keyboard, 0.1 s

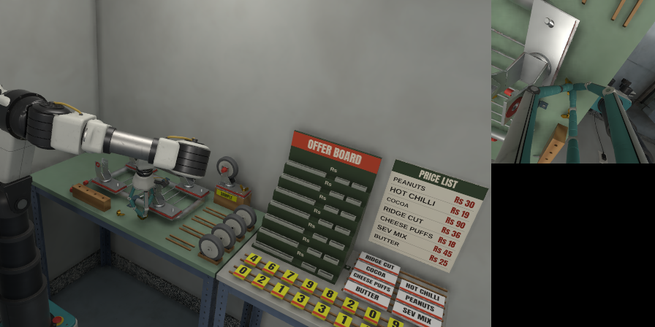R -284 946 1332, -5 99 13, -55 8 -83, 0, tips 0 -6 199, 5 3 200, -5 3 199. Base. Camera 981, 6 45 89, 99 -13 0

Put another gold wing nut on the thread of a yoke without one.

> a1 w2 k1 q7 l1 z24 thumb 0 -4 0 index 4 3 0 middle -4 2 0
